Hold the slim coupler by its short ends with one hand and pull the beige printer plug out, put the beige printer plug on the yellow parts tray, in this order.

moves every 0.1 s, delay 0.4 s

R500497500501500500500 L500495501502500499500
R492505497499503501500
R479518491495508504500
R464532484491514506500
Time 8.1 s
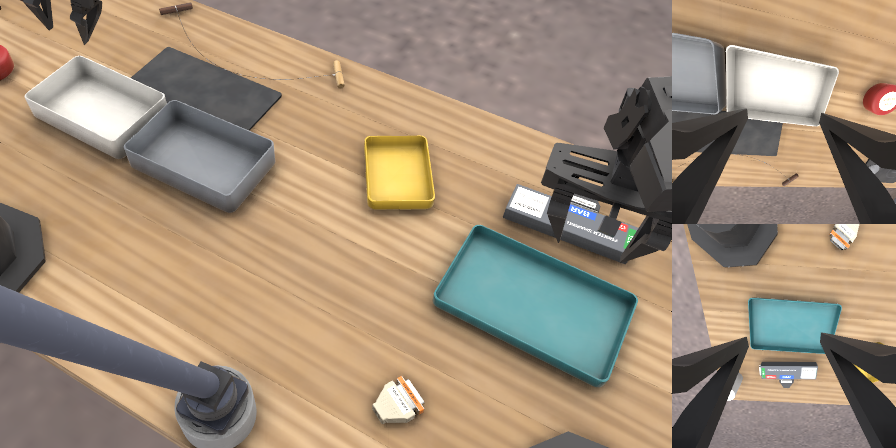C553 R574648354500600499409500541066 L398664469500600499409500541066

R453542480488517508500
R447548478486519509500
R446551477486519510500
R446553477487520510500
R448554477488519511500
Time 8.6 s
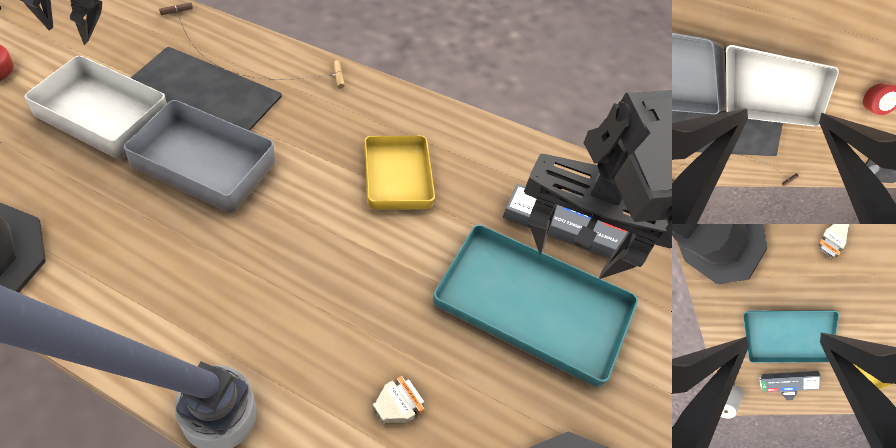C553 R567654351496600494414500550066 L398664469500600499409500541066

R449556478489519511500
R451557478490518511500
R455558480491517511500
R459558482492515510500
R468555486494512508500
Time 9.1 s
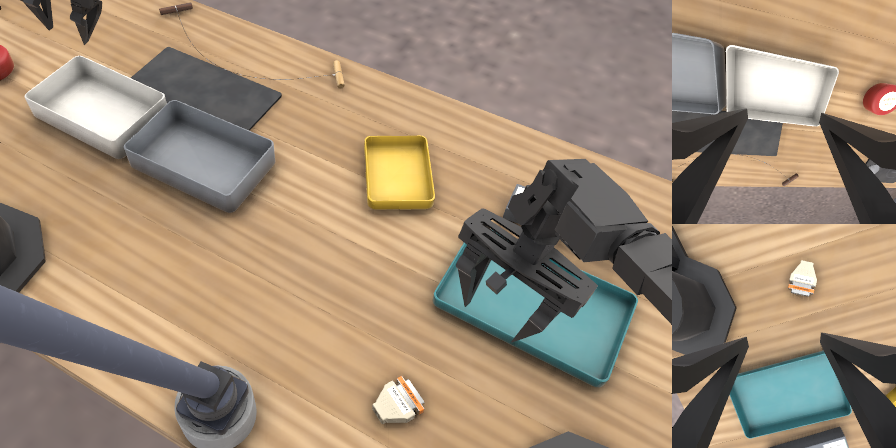C553 R547674343479596480431500572066 L398664469500600499409500541066

R477550490496509506500
R486539494
R493526496499504502500
R497514498
hold
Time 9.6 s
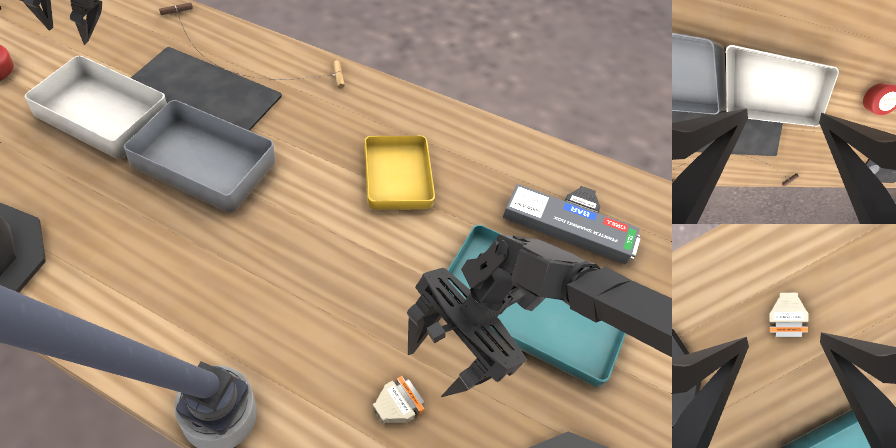C553 R531695337462589476447500585066 L398664469500600499409500541066

hold
hold
hold
R498507500
R497513501499500500500
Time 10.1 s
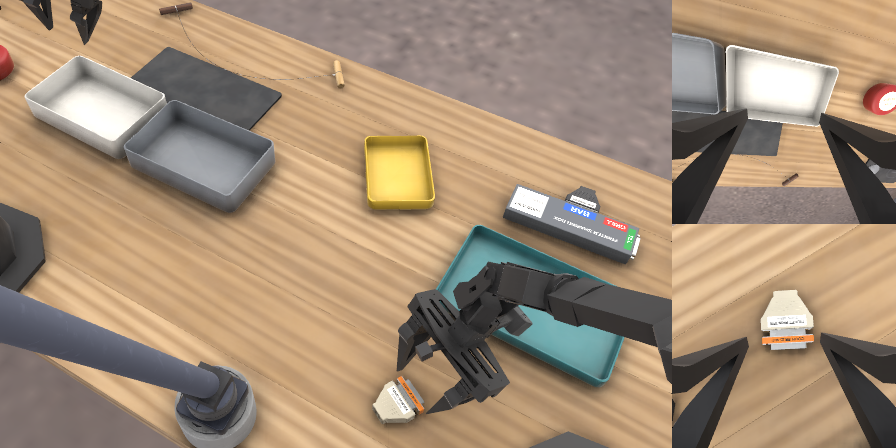C553 R529704336459588477450500587066 L398664469500600499409500541066

R497517501
R498518500
R499515500
R500511499
R500507499
hold
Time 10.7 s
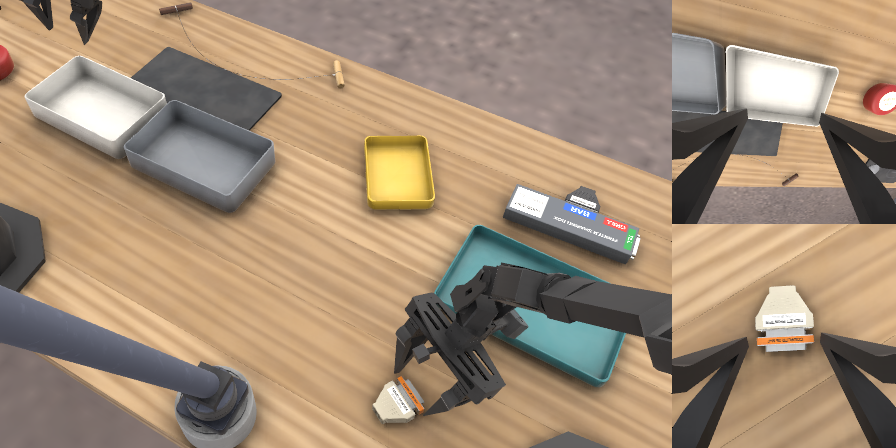C553 R528707336459588476450500587066 L398664469500600499409500541066

hold
R500502499500501499500
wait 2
R500502499500501499460 L514500487497492501500
R500502499500501499460 L529506473493484502500
R500502499500500500460 L545511459489476503500
R500502499500500500460 L553514452486473503500
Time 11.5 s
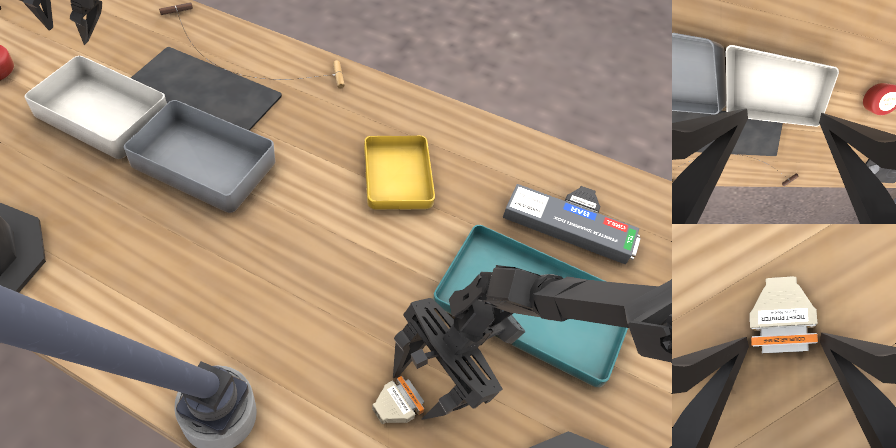C553 R528710336459588476450500587066 L398664469500600499409500541066

R500502499500499500490 L558515449486472502500
R499500500500500500490 L560515448486471501500
R497486504501501500490 L560515447486471500500
R494470509503502501500 L561514446486471498500
R490457518503507502500 L561514447486471497500
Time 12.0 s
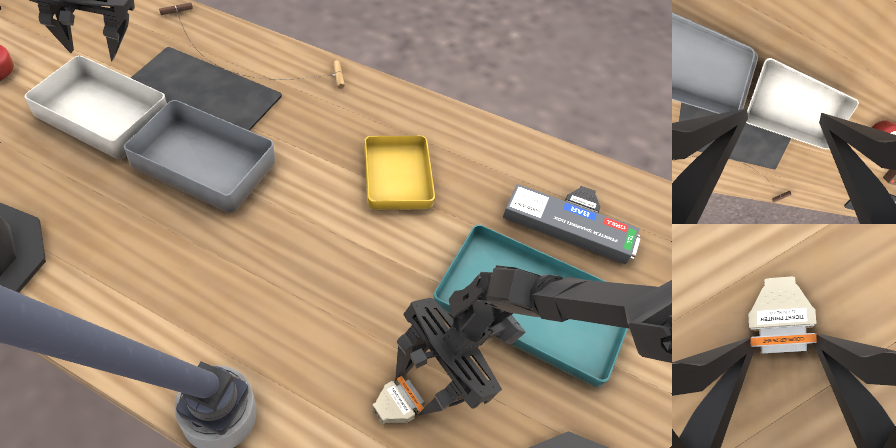C553 R528710336459588477451500587053 L410666458499599489401500515066

R485450528505512503500 L561513447487471496500
R481457537504518502500 L562512447487471495500
R478465544503522501500 L562512446488471493500
R475471549503525501500 L562512445488472492500
R472476552503526501500 L561513446489472492500
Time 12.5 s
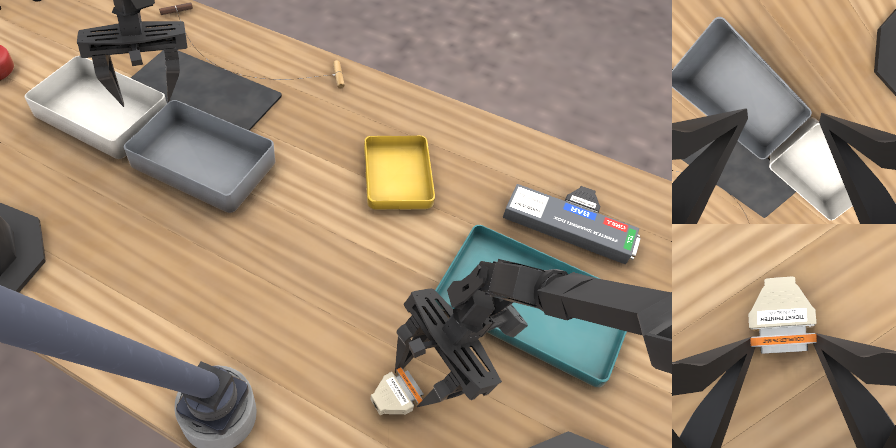C553 R527704338459588478455501589053 L433672438508595471404500473066

R472482553502527501500 L561513447490473491500
R472485553502527501500 L561514448491473491500
R472487554502528502500 L561514449492474490500
R471488554502528502500 L561514449493475490500
R472490552503526502500 L563511452494477490500
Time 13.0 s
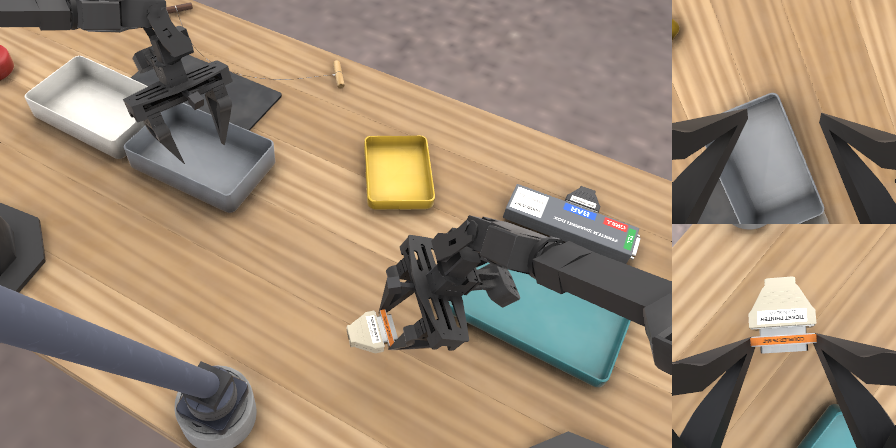C553 R519693354454589493486500599053 L456677418529589464422499438066

R474491548503524501500 L564507455495480490500
R477493542503520501500 L559505463497485491500
R480494535502516501500 L550502471499489492500
R485494525502511501500 L536501481
R489494516 L524498489
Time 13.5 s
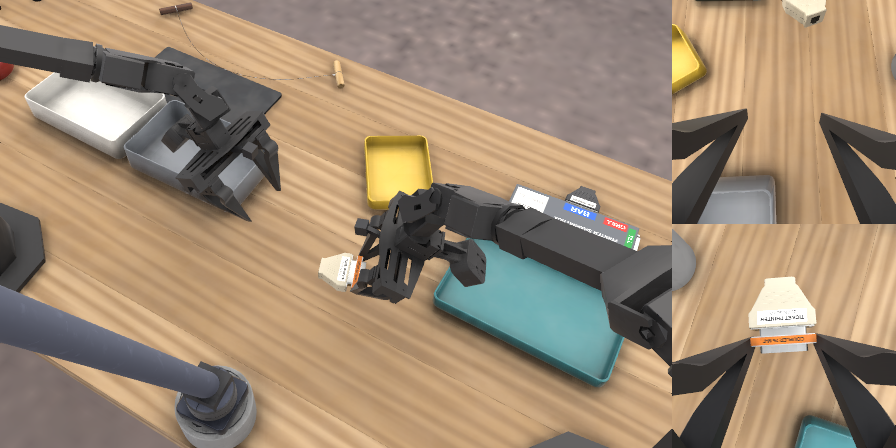C553 R510690373455588511524501597053 L479683398550581469448499415066

R493494510 L515496495
L509494498
hold
hold
hold
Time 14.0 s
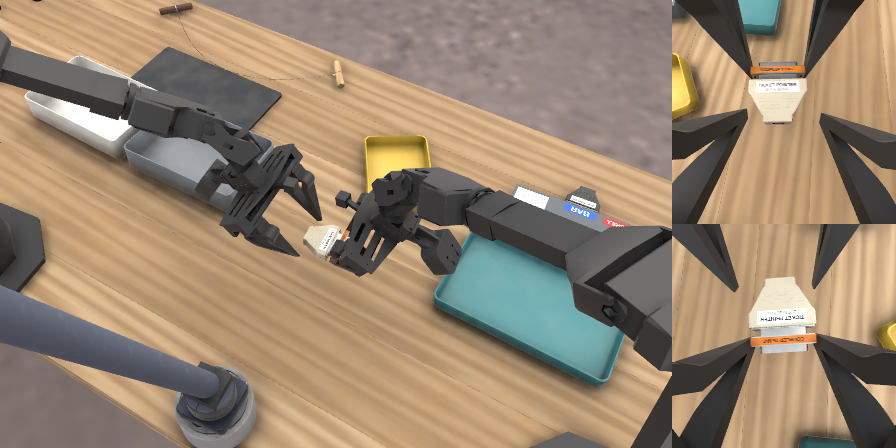C553 R505690383458589519541500591053 L493686389558577474459500409066

L511494501500497497500
L516495501500495496500
L520495501500494496500
L519496499
L516495498
L513495498
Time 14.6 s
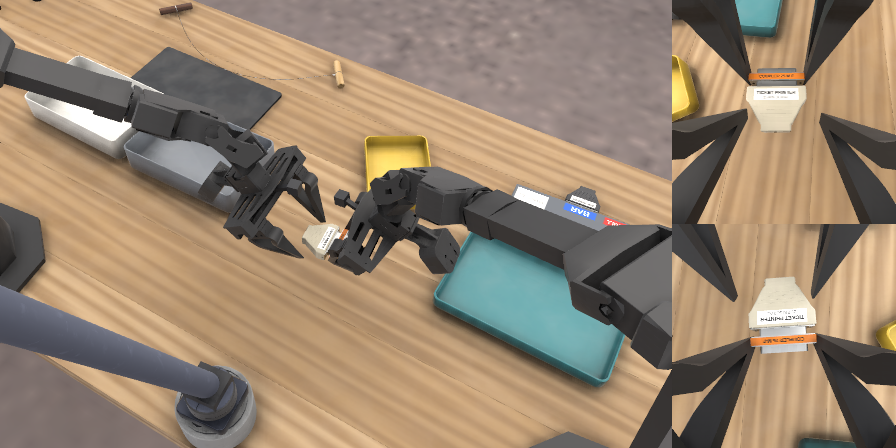C553 R505690383458589519542500591053 L494687389558577474459500409066

L510494499
hold
hold
L506492500
hold
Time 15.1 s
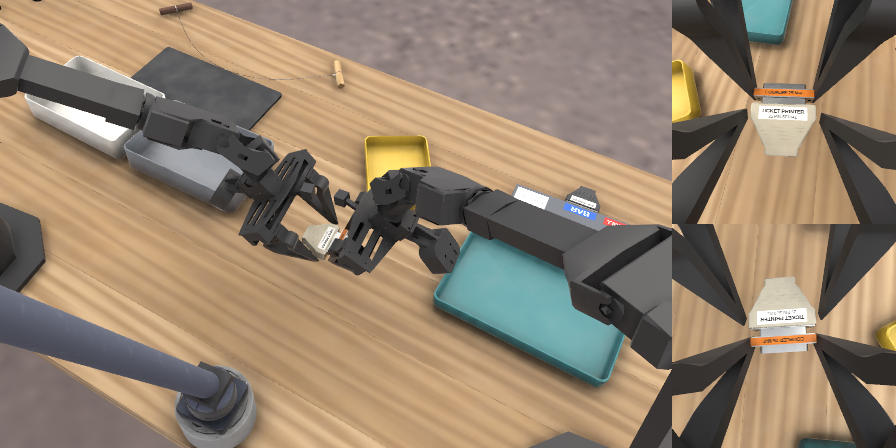C553 R505690384458589519541500591053 L499688388561576477464500407066

hold
L505492500500499498460
L505492500500499498460
L505492500500500498460
R496493504 L505492500501500498490
L505492499500500498490
L505492499500500498490
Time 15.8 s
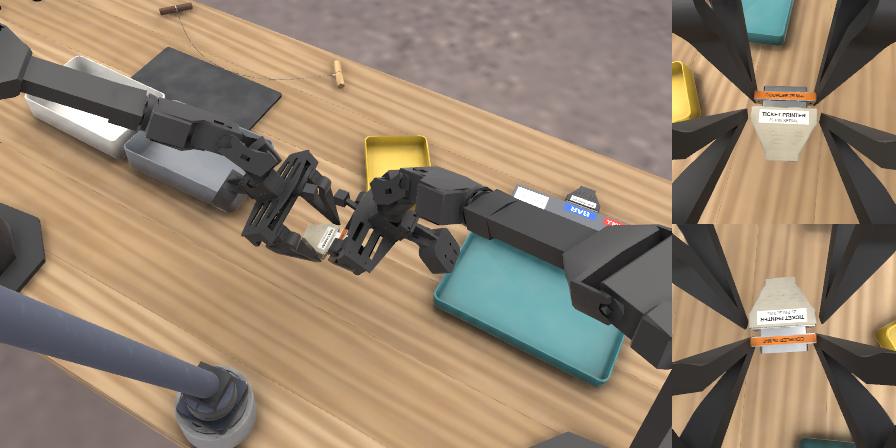C553 R505690384458589519541500591053 L500688388561576477464500407062

hold
R496493504
R499491502503501502500
R504487500503501503500
R509485497504501503500
R514484495
R519485495
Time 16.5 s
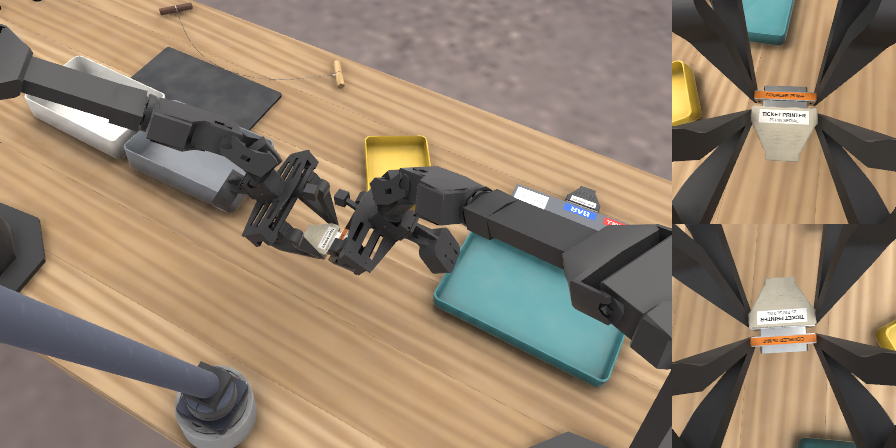C553 R505690384458589519542500591053 L500688389561576477464500407054

R523487495
R528490494
R534492493502501499500
R537494487501498499500 L501499518501497501500
R530491475502490500500 L506498528500495501500
